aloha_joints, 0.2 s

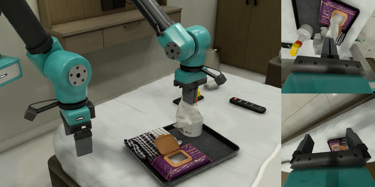R joints -21 60 111 -50 25 17, 573 0 734, 0 0 -100, -80 60 0, 94. L joints 6 65 69 -28 48 166, 768 329 737, 0 0 -100, -45 -89 0, 2. Camera 999 -498 1170, -40 81 -44, 90 43 -2
[0.102, 1.126, 1.205, -0.483, 0.839, 2.902, 0.02, -0.372, 1.047, 1.940, -0.873, 0.430, 0.290, 1.00]

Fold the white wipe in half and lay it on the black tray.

[0.102, 1.126, 1.205, -0.484, 0.839, 2.903, 0.02, -0.373, 1.047, 1.940, -0.873, 0.430, 0.290, 1.00]
